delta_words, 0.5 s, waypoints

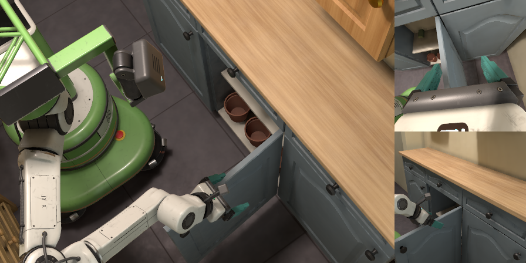R -52 1437 443, 56 70 44, 58 5 -81, 94. Camera 1793, -9 91 40, 99 10 0

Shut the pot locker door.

R right 43 down 40 near 3 tipnear 1 tipleft 4
